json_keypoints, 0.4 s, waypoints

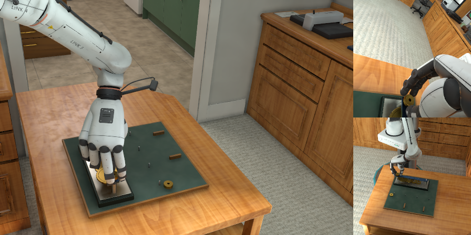R 457 298 107, 0 0 -100, -10 -100 0, 17, tips 10 47 176, 42 79 177, 16 91 178, -14 59 88, -31 58 79. Base. Camera 506 -515 792, 11 84 -53, 99 -9 7
{"arm": {"points": [457.2, 297.8, 227.3, 458.9, 315.9, 107.3, 455.4, 279.5, 107.4], "thumb": [10.0, 47.0, 176.5], "index": [42.3, 78.5, 177.4], "middle": [16.2, 91.2, 177.6], "ring": [-13.8, 58.5, 88.4], "little": [-30.8, 58.1, 79.2]}, "base": [0.0, 0.0, 0.000]}

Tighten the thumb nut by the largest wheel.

{"arm": {"points": [457.2, 297.8, 227.3, 458.1, 307.6, 107.3, 456.1, 287.7, 107.4], "thumb": [18.1, 55.7, 175.0], "index": [36.3, 76.2, 176.8], "middle": [13.3, 82.7, 176.1], "ring": [-13.9, 58.6, 88.6], "little": [-30.5, 58.1, 79.2]}}
